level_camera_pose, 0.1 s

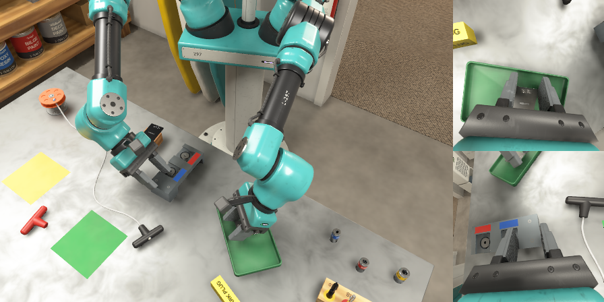R -164 712 514, 66 66 -35, -53 8 -84, 41. L 21 738 396, -52 85 -13, -25 0 97, 39. Camera 765, 0 77 64, 100 0 0
R459678379566566465447508416041 L505685349448585487475500597039

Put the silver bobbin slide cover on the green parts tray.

R459678378566566465447508416056 L505685349448585487475500597054
